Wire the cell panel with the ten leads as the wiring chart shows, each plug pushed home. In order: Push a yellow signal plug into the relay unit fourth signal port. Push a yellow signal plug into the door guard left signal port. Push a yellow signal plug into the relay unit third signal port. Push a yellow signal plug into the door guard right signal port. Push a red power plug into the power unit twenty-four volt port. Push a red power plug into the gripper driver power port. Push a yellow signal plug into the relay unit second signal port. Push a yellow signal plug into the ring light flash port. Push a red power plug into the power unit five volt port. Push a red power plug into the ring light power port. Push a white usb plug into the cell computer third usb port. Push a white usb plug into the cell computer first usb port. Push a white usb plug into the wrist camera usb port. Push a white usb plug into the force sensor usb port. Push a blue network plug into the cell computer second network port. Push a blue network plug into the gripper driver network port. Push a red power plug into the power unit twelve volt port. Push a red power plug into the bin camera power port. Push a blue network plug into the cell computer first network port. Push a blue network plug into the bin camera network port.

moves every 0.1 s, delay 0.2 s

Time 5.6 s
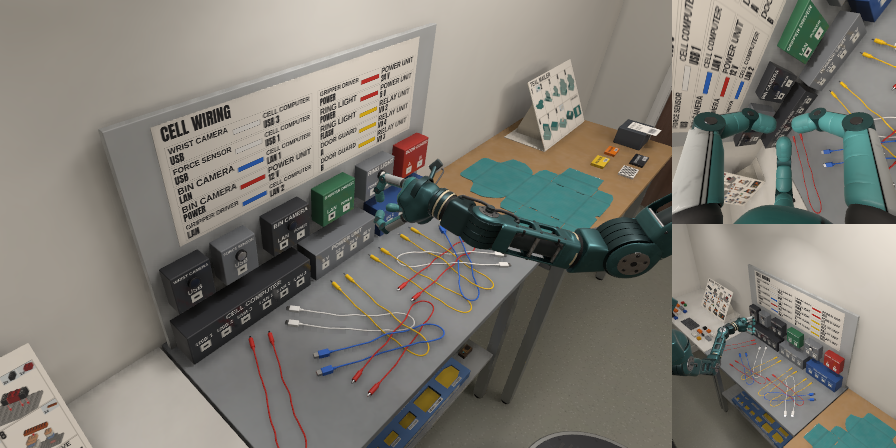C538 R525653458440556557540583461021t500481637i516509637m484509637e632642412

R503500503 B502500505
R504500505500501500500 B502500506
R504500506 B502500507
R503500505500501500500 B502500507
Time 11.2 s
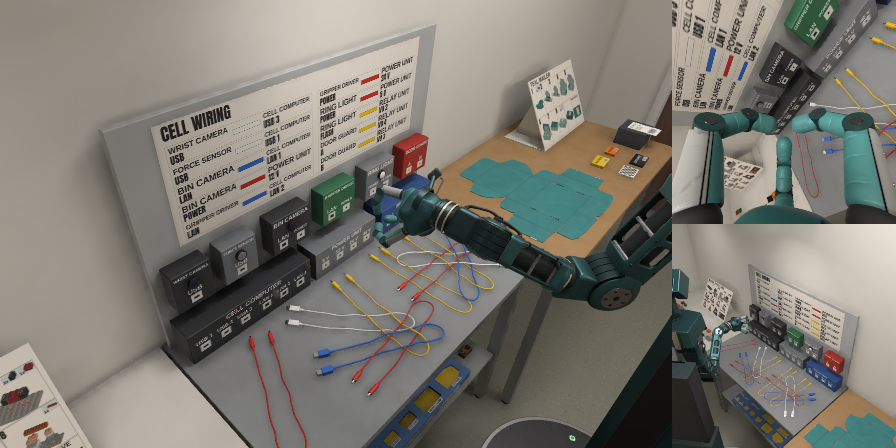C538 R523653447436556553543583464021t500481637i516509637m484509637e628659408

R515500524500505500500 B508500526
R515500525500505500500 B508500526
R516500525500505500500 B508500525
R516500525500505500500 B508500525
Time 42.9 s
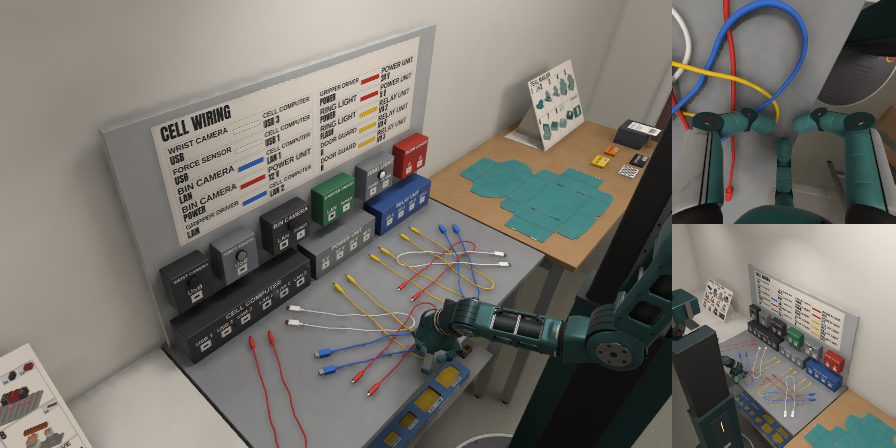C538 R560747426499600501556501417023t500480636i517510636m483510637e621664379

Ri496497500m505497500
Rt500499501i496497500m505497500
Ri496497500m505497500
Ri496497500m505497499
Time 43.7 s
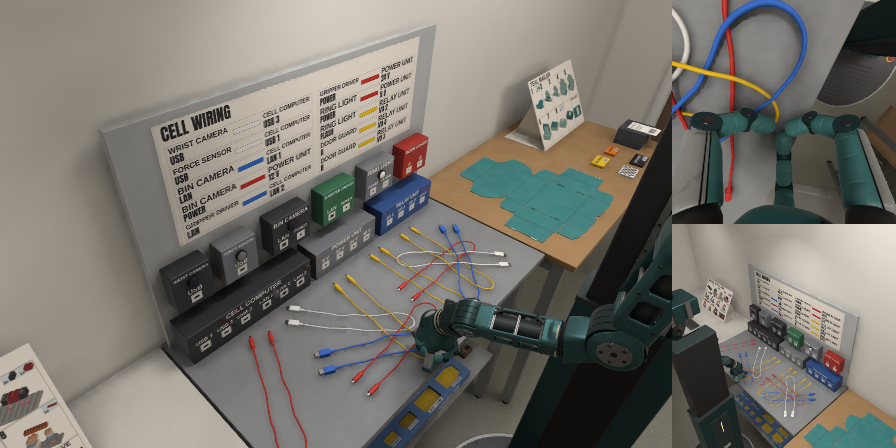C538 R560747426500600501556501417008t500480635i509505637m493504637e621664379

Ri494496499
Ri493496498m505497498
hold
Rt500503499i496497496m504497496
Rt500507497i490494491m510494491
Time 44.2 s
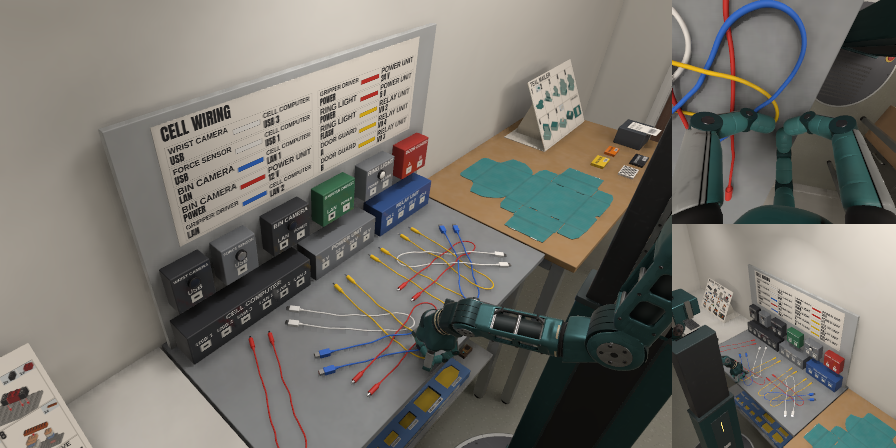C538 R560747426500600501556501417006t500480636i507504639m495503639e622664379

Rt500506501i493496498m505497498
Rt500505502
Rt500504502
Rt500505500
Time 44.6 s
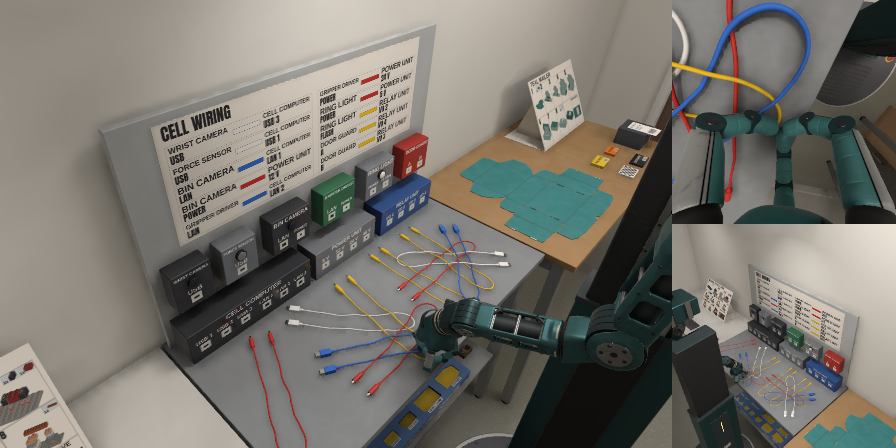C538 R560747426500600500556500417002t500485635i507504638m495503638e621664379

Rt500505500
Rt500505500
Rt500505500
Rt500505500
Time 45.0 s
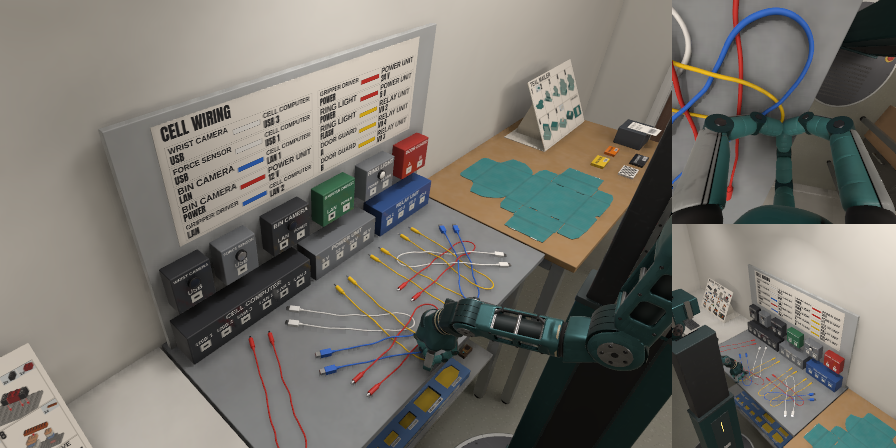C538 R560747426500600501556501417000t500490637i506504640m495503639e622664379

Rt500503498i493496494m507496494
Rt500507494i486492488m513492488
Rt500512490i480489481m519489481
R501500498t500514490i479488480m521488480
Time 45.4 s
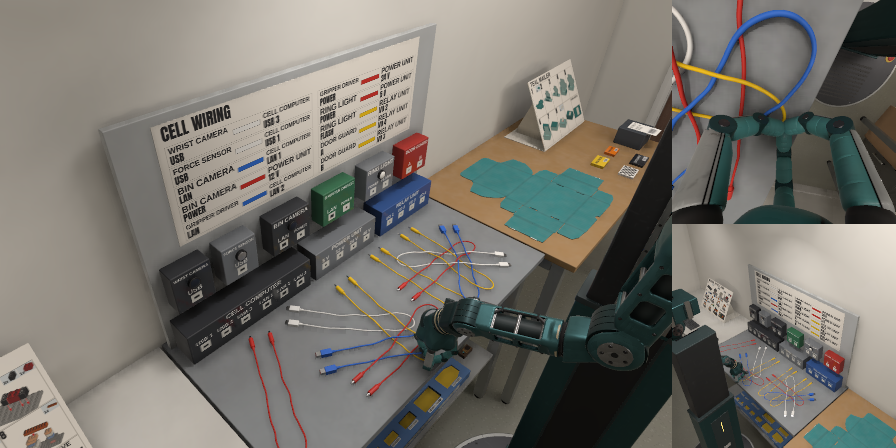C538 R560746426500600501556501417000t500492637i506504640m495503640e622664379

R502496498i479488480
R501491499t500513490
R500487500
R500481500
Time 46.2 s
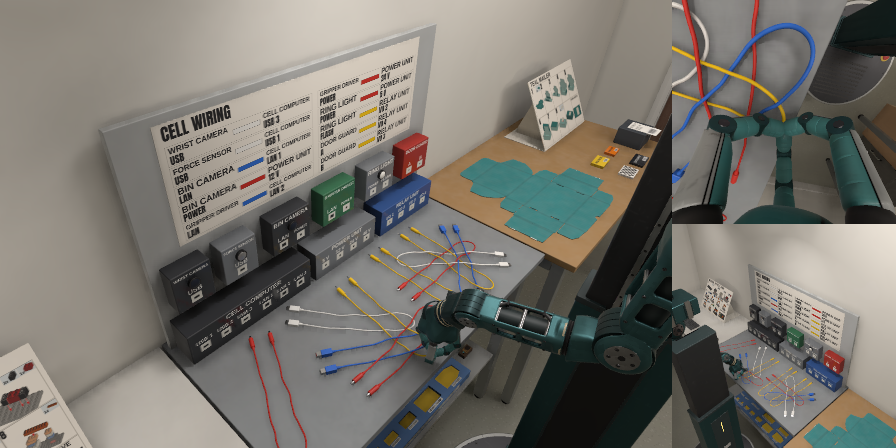C538 R560738426500600500556500417000t500492637i506503639m495503639e624664377

hold
R500500500
hold
hold
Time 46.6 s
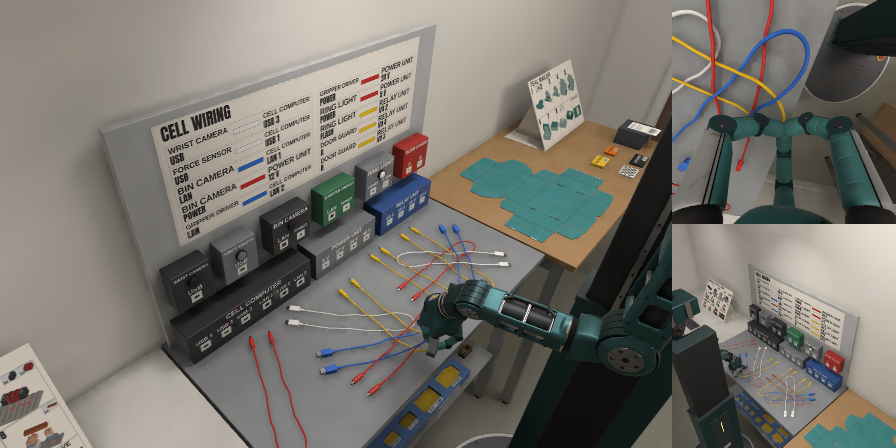C538 R560733426500600500556500417000t500492637i506503639m495503639e625664376

R499497501502500500500
R499492501506500500500
R497482503511500500500
R495472506514500500500
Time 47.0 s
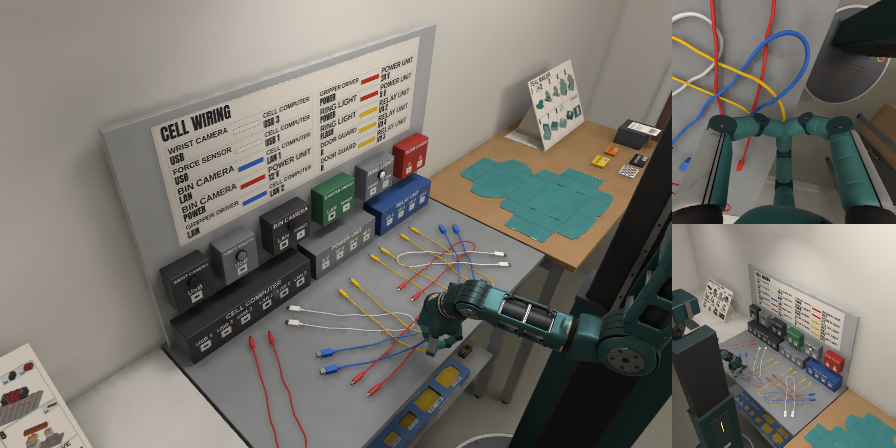C538 R560732426500600503556502417000t500492637i506503639m495503639e625664376

R494464508516500500500
R493459509517500500500
R493457509517500500500
R493457510517500499500
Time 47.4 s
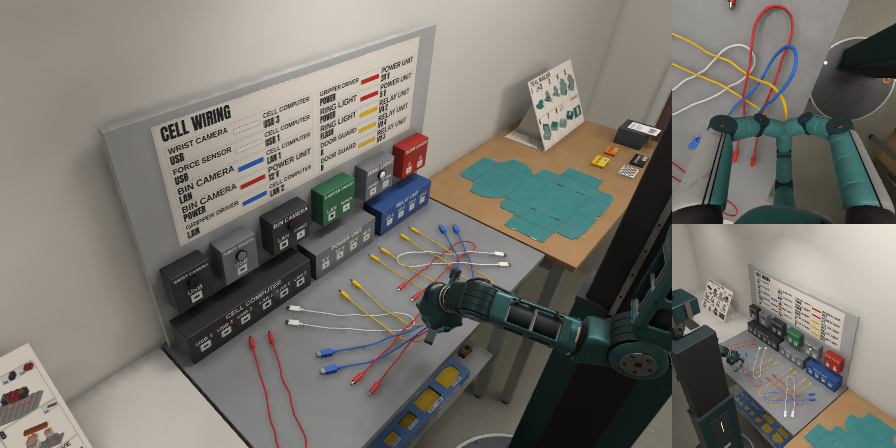C538 R558719430499597524556521419000t500493637i505503639m495503639e628664375

R493457510517500499500
R493458510517500500500t500508493i487492487m513493487
R493460509516500500500
R494464508514500499500t500509493i485492486m514492486
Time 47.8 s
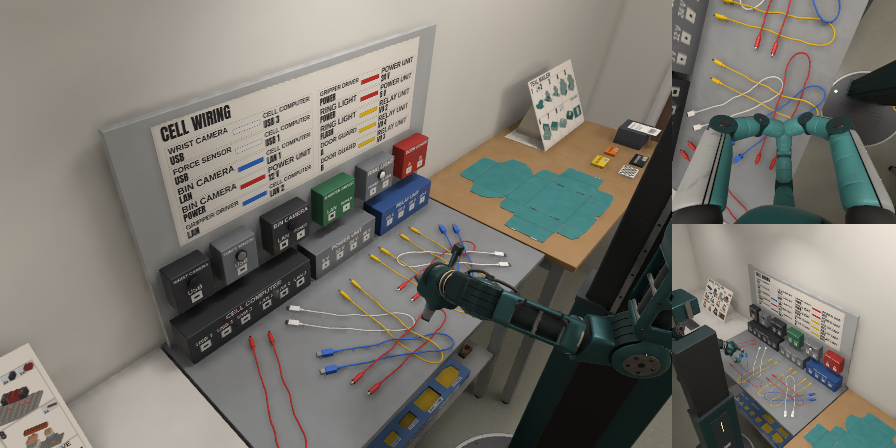C538 R555699435499588548556541428000t500493637i506503639m495503639e628664375

R495474506511500499500t500512490i481489481m518490482
R497484504507501500500
R499493502
hold
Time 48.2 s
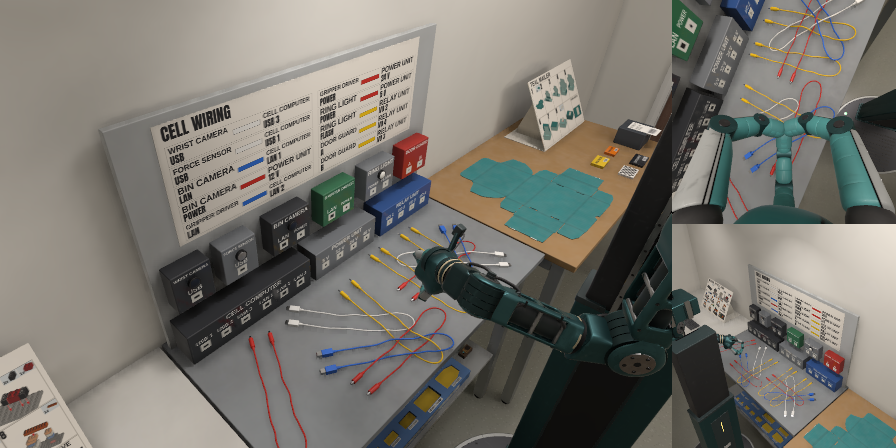C538 R552686438499577564556553436000t500493636i506503638m495503638e626664376

R500500500
hold
R500501500t500511491i483490484m516491484
R504507501498501501500
R509516503495503503500i483490483m517490483
R516528505489507505500t500508494i488493488m512493488
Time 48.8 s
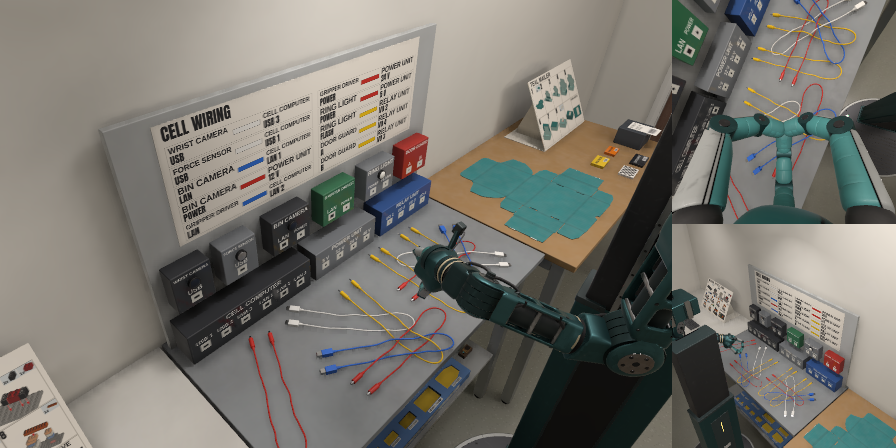C538 R552685438499576565555554437000t500493636i506503638m495503638e625664376

R523539506482511507500t500503497i495497494m505497494
R528547508475516509500t500494500i506503498m494503498
R530552509471520509500t500498501i502501499m498501499
R530553510471521507500t500494501i506503499m494504500
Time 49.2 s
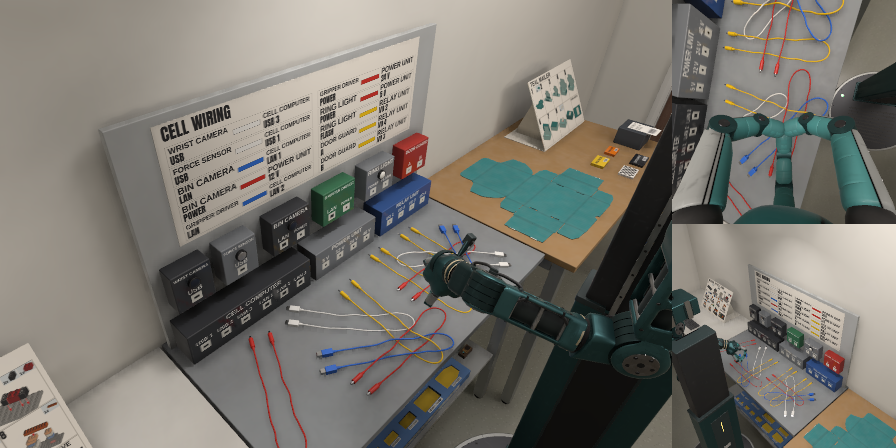C538 R560699440500588547541543420000t500492636i506504637m494503637e628664375

R529553509473519504500t500491501i508505501m491505501
R523550506481514502500t500491500i508505500
R515544504489508501500
R507532502495504500500
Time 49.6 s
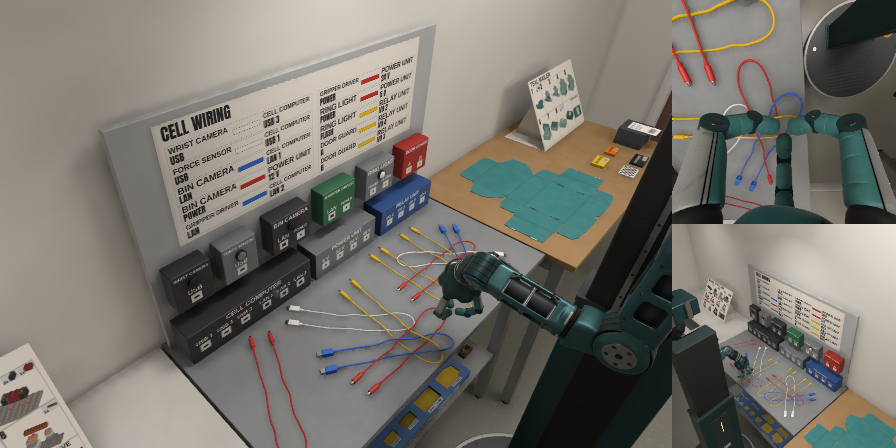C538 R573723443500600507512507401015t500484637i514508636m487508636e625664377

R502519500
R500509499
hold
hold
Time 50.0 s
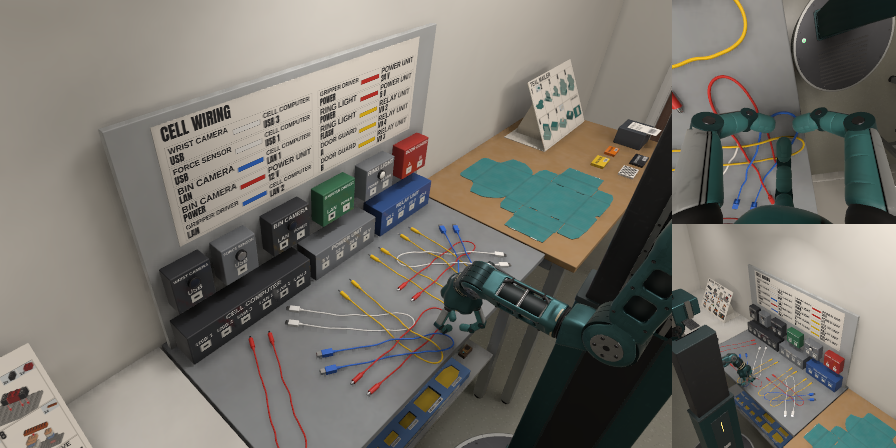C538 R576736444500600499506499400023t500480636i517510636m483510637e622664381

hold
hold
R500506500
R499513499
R498517499
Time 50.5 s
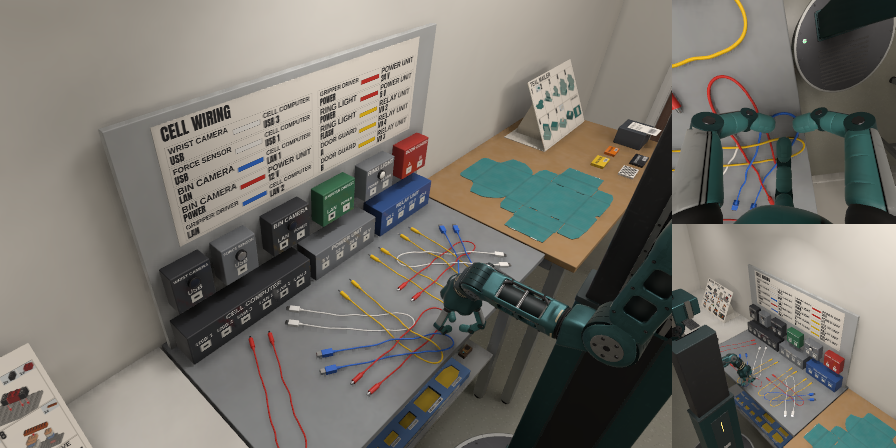C538 R576736444500600500506500400023t500480636i517510636m483510637e622664380

R498518499
R499517499
R499515500
R500510500
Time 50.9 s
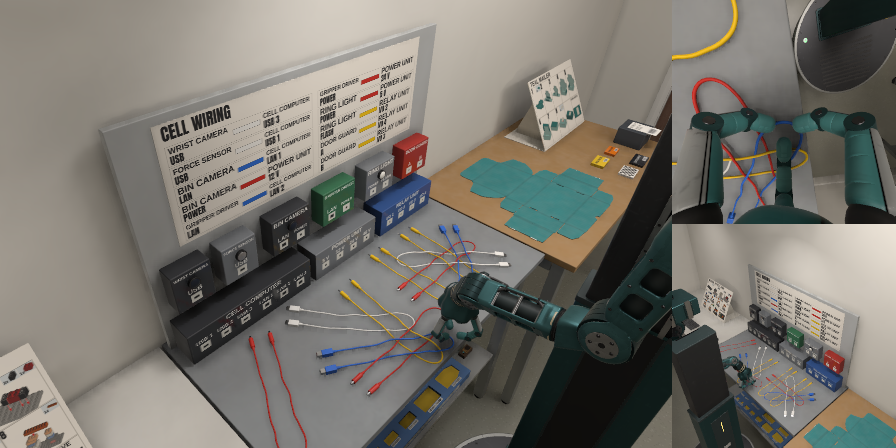C538 R575743443500600500506500400023t500480636i517510636m483510637e620664382

R500506500
R500503500
hold
Rt500503500i498499500m502499500
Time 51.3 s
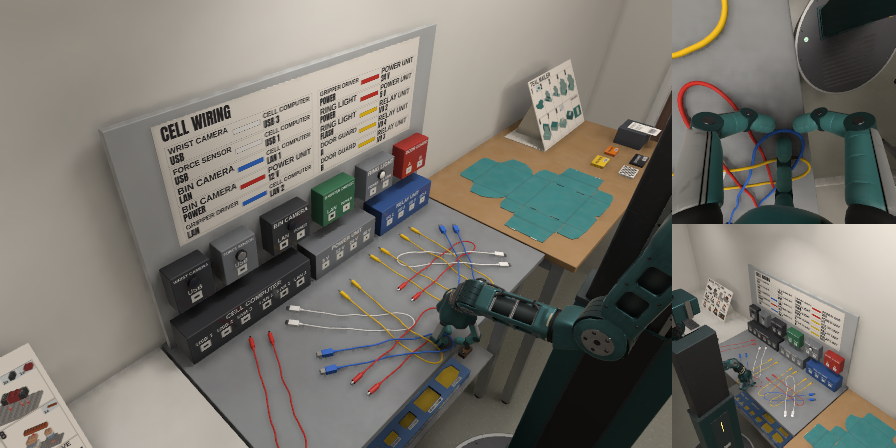C538 R575747443500600500506500400023t500480636i517510636m483510636e619663383

Rt500506500i496498500m504497500
hold
Rt500504500i496498500m504498500
Rt500504500i496498500m504498500
Rt500504500i496498500m504498500
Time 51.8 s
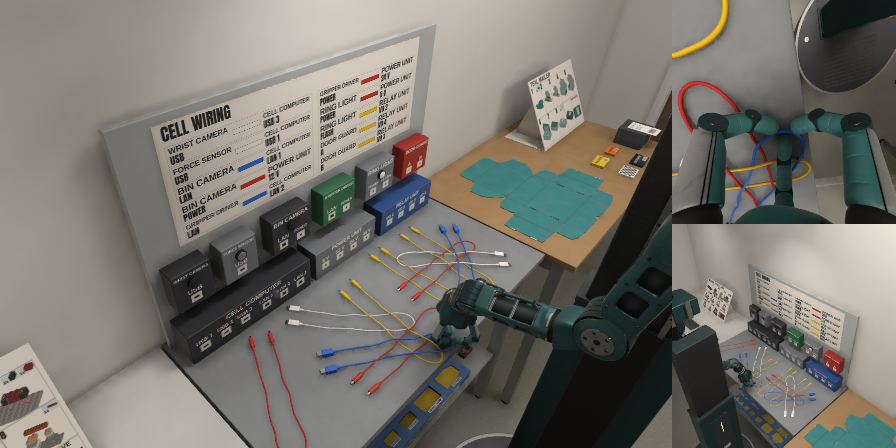C538 R575747443500600500506500400015t500485636i514508636m486508636e619663383

Rt500504500i496498500m504498500
R500497500t500504500i496498500m504498500
R500493500t500505500i496497500m504497500
R500490500t500505499i495497499m505497499
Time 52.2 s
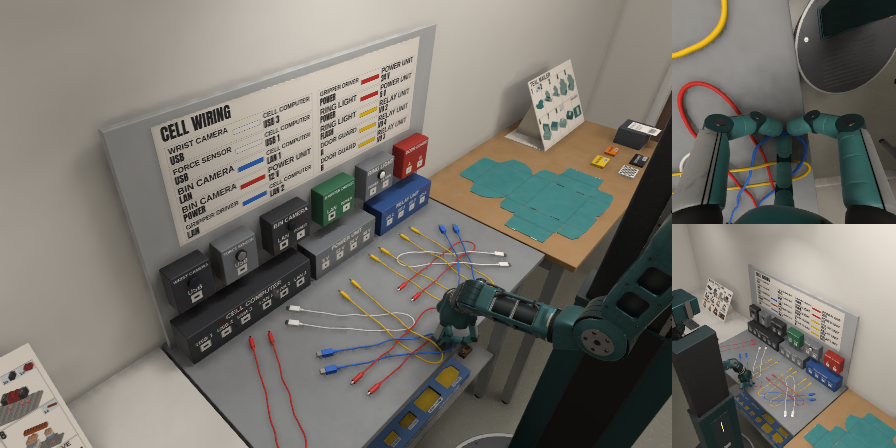C538 R575747443500600500506500400006t500489637i511506637m490506637e619663383

R499488500t500501499i494497499m506497499
R500486500t500503498i497498498m503499498
R500485500t500508494i491495492m509495492
R500491500t500513490i485491486m515491486
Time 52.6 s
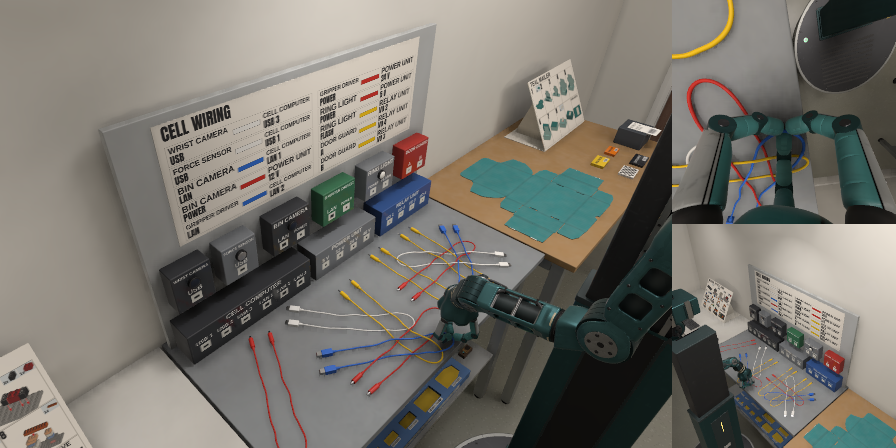C538 R575743443500600500506500400004t500490639i510506639m492505639e620664382

R500497500t500516487i481489482m519489482
Ri482489484
Rt500514489m517490484
hold
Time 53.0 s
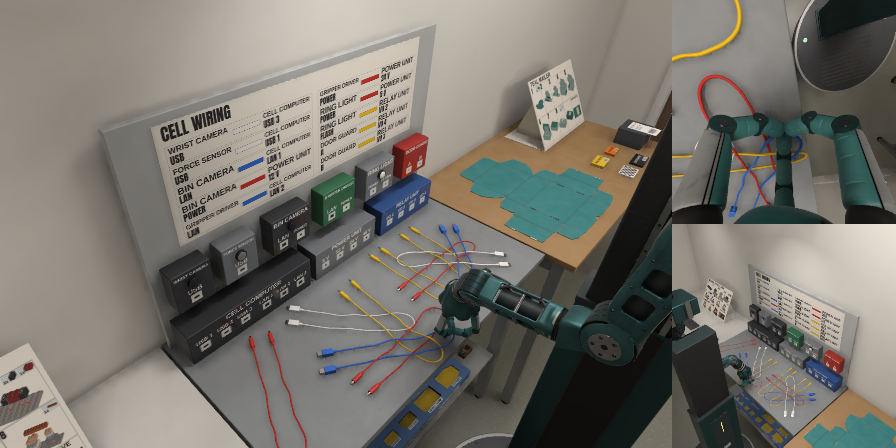C538 R575739443500600500506500400001t500492637i508505637m493504637e621664381

hold
R496499506
R491499513
R487499519
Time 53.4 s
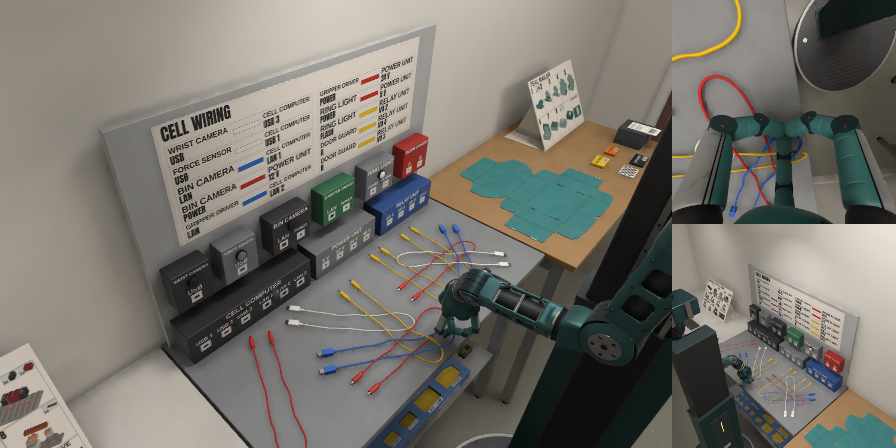C538 R575739443500600500506500400000t500493637i508505636m493504637e621664381

R484499523
R483501524
R485503522
R488506519
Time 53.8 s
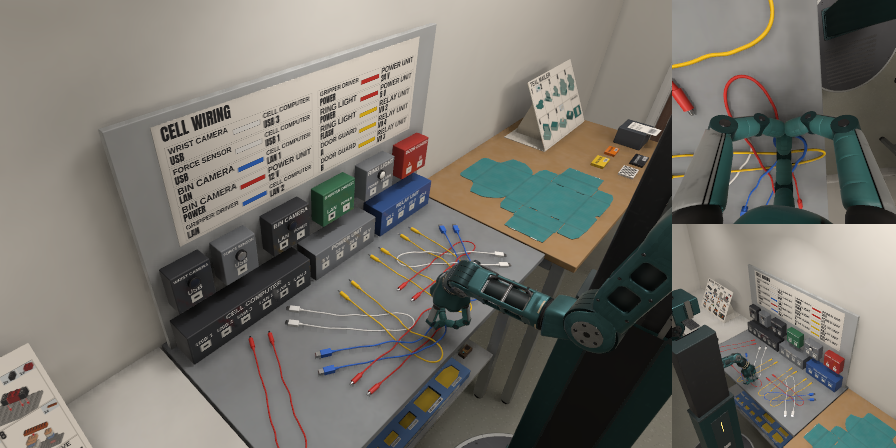C538 R570739451500600500506500400000t500493637i508505636m493504637e615662388

R490508515
R492509512
R494507509
R497504505
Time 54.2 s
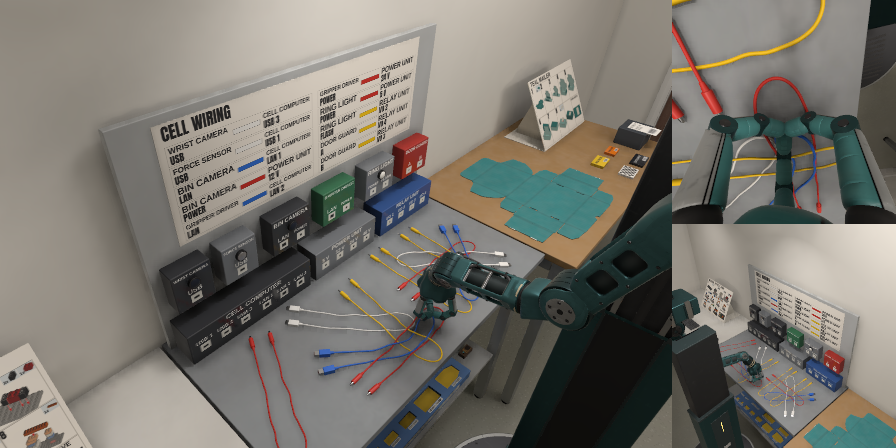C538 R564742459500600499506499400000t500493637i508505636m493504637e606659397

R499501501
hold
hold
hold
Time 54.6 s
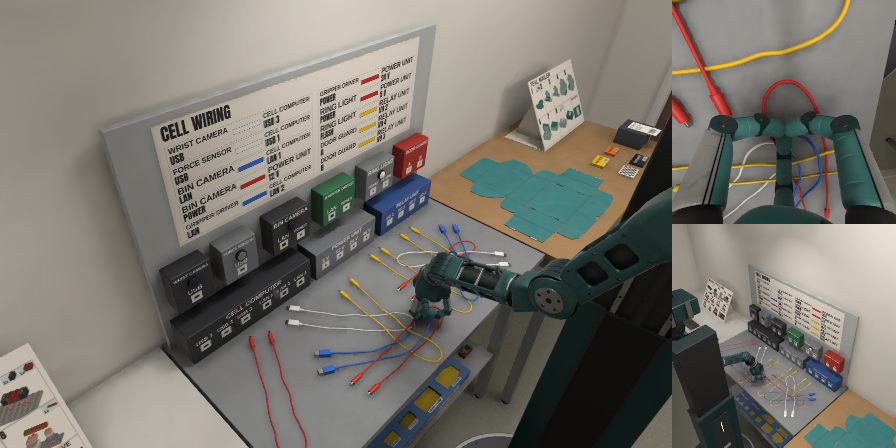C538 R562744462500600500506500400000t500493637i508504636m493504637e603657401

hold
Rt500513490i484491486m517490485
Rt500504499i492496496m508496496
Rt500484510i513507511m486508511
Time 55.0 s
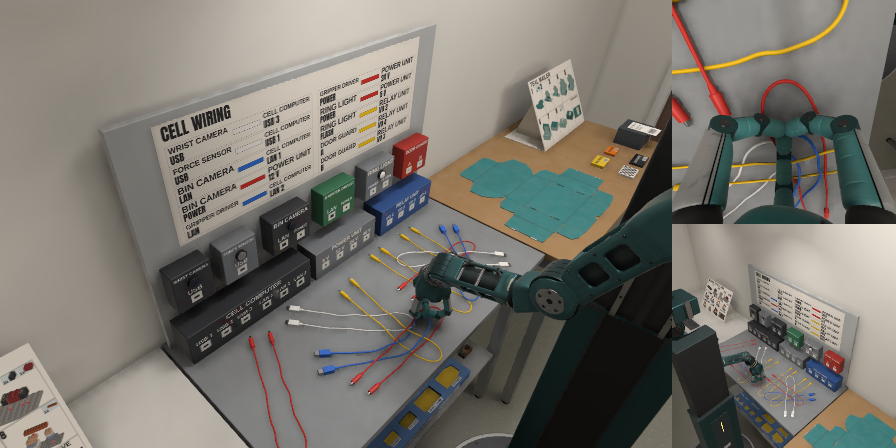C538 R562744461500600500506500400000t500493637i508504636m493504637e604657401

Rt500465515i526515513m469518515
Rt500463513i534519514m466520513
Ri523513507m477513506
Rt500488501m487507502
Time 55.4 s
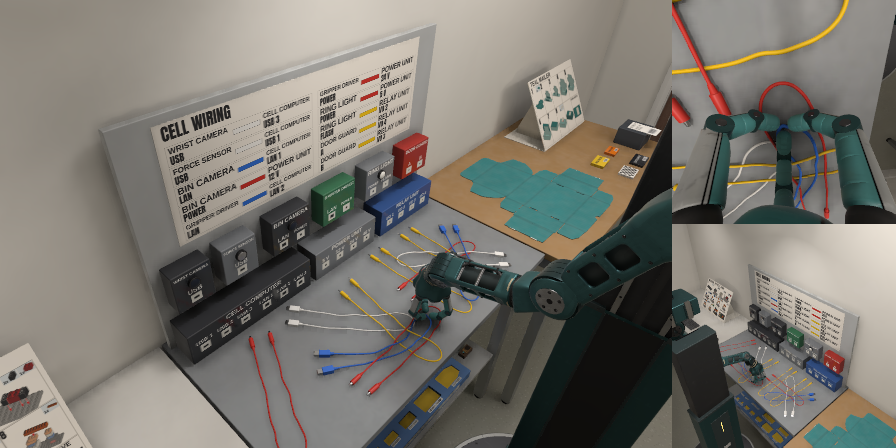C538 R562744461500600500506500400025t500478647i517510645m482510646e604657401

Rt500493500i506503501m492504501
Rt500473500i504502501m497502501
Rt500481501i503502501m498501501
Rt500492500
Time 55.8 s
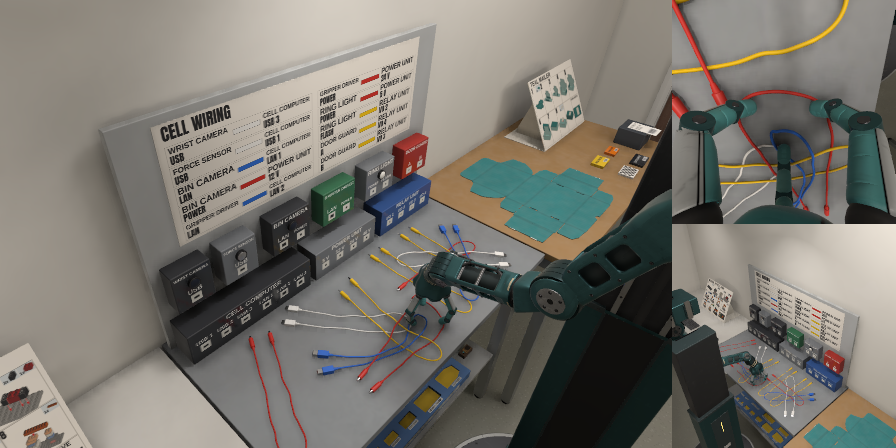C538 R562743462500600500506500400071t500455652i537521652m462522652e604657400

Rt500507499m499501500
Rt500513499
Rt500512500
R500502499t500507499i489493494m513493494
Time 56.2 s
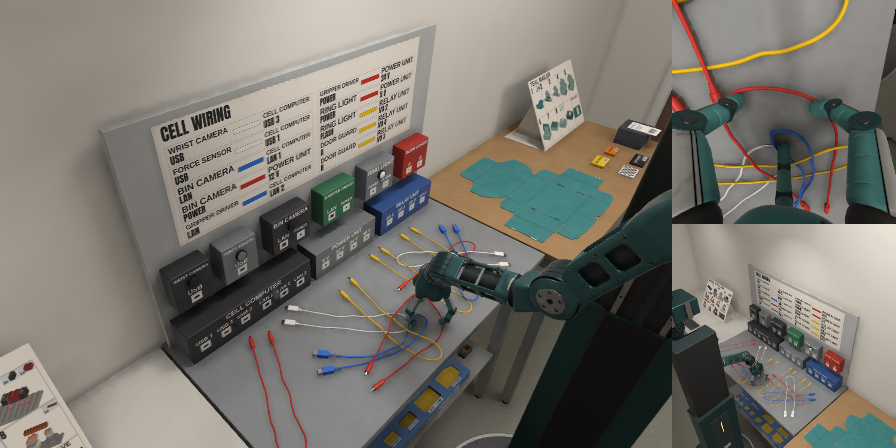C538 R562743462500600500506500400079t500443653i537521652m462522652e604657401

R498497497t500513498i479488487m523487487
R495490496i481489486m520488487
R497477495t500498501i513507506m488507506
R500469491
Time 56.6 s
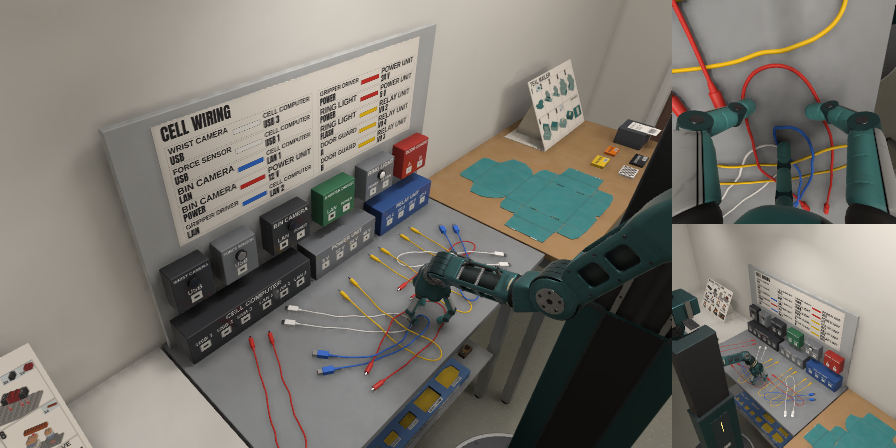C538 R562743461500600500506500400054t500456651i527516647m473516647e604657400

R504472481
R506480475
R506488478
R503494486m499501500
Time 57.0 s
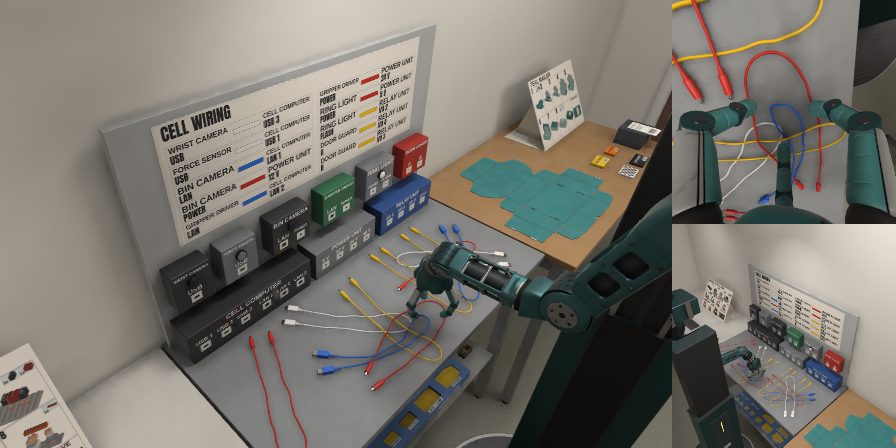C538 R561732457500600500506500400071t500455652i538522652m463521652e609660394

R501498494
hold
R500500500
Rt500503498i497499497m503498497
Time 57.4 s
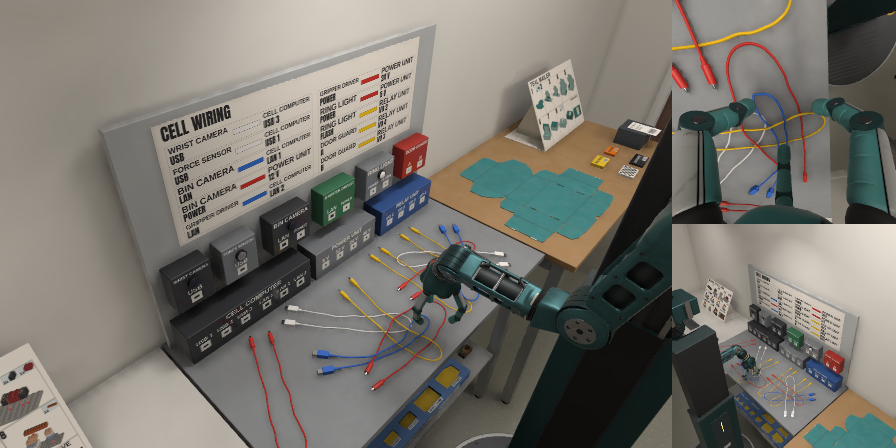C538 R563728450500600500506500400074t500454653i539523653m461523653e613662388

Rt500508492i493496490m508496490
Rt500511487i489494484m511494484
Rt500512487i490494488m510494488
Rt500510491i491495493m509495493
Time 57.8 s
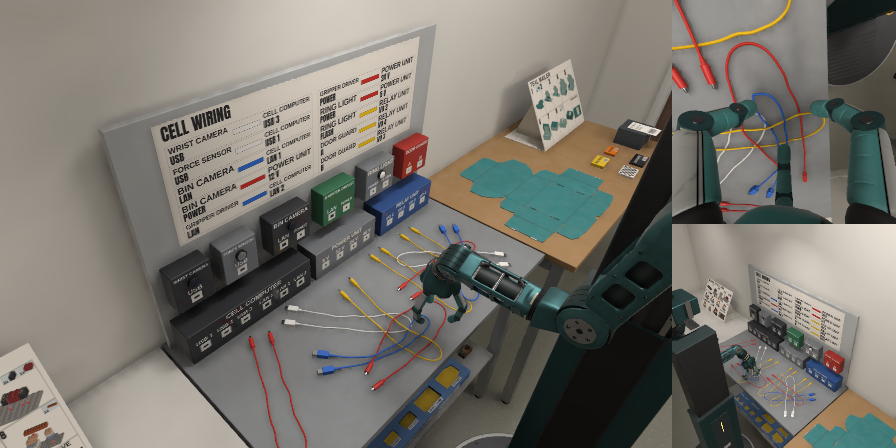C538 R563728450500600500506500400066t500458650i536521649m465520649e613662388

Ri491495498m509495498
Rt500504499i495497499m505497499
Rt500503500i495497500m505497500
Rt500505500i496498500m504498500
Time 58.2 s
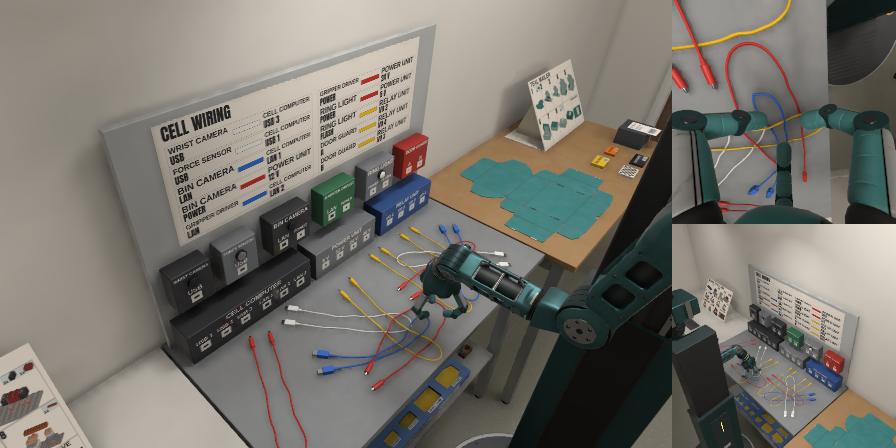C538 R563728450500600500506500400038t500472637i524514637m477513637e613662388

Rt500506500
hold
Rt500499500
Rt500501499i496497498m504498498
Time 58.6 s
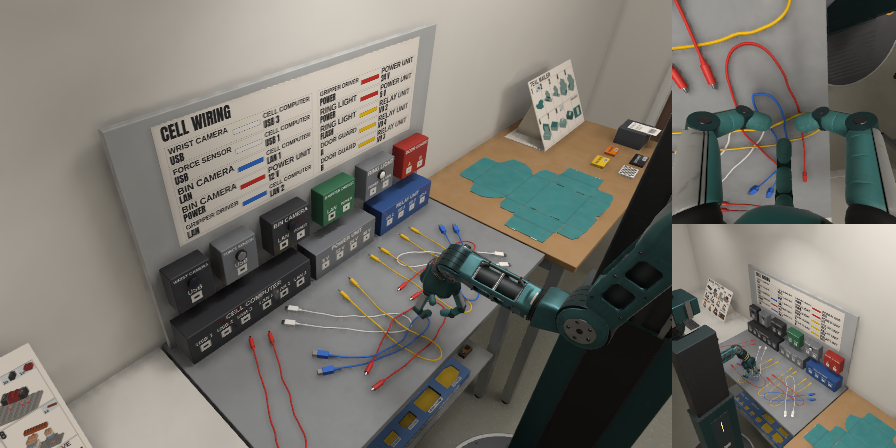C538 R563728450500600500506500400026t500477637i518511637m482510637e613662388

Rt500502500i499500500m501500500
Rt500502499i498499499m502499499
Rt500502501i502501501m498501501
hold
